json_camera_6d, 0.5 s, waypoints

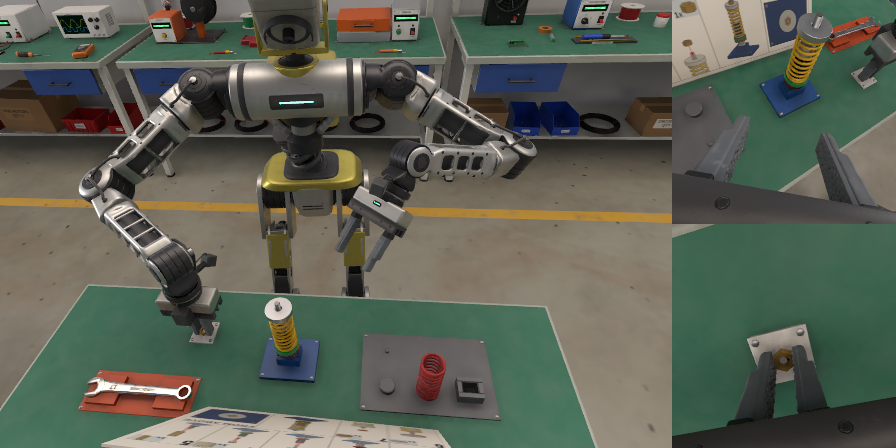R -287 226 845, 5 74 67, 99 5 -13, 17. L 35 60 742, -49 86 10, -69 -46 55, 62. Base. Camera 740, -5 -74 -67
{"right": {"position": [-0.287, 0.226, 0.845], "rotation": [0.124, -0.673, 0.730, 0.991, 0.048, -0.125], "gripper": 0.017}, "left": {"position": [0.035, 0.060, 0.742], "rotation": [-0.526, -0.198, -0.827, -0.695, -0.461, 0.552], "gripper": 0.062}, "base": [0.000, 0.000, 0.000]}

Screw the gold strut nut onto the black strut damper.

{"right": {"position": [-0.282, 0.206, 0.824], "rotation": [0.098, -0.674, 0.732, 0.994, 0.030, -0.106], "gripper": 0.000}, "left": {"position": [0.035, 0.060, 0.742], "rotation": [-0.526, -0.198, -0.827, -0.695, -0.461, 0.552], "gripper": 0.062}, "base": [0.000, 0.000, 0.000]}
